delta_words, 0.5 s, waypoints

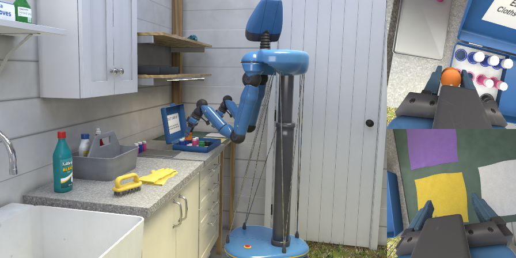R 174 426 3301, -42 90 11, 26 0 96, 94. L -36 420 2757, -42 90 12, 26 0 96, 46. Base. Camera 538, 0 14 99, 100 -1 0

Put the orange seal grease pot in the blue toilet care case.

R right 0 L right 99 down 16 away 65 cw 2 close 6 B500500500
